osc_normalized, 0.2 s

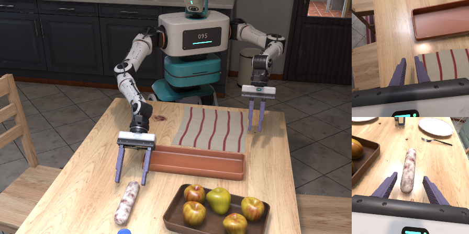R 765 -542 57, 67 -39 -63, -50 -86 0, 78. L 671 -6 101, 38 -24 -90, -53 -85 0, 26. Base. Camera 1801 -792 867, -82 33 -47, 37 93 1

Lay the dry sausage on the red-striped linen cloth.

[0.054, -0.027, -0.126, 0.005, 0.005, -0.001, -0.04, 0.000, 0.000, 0.000, 0.000, 0.000, 0.000, 0.60, 0.000, 0.000, 0.000]
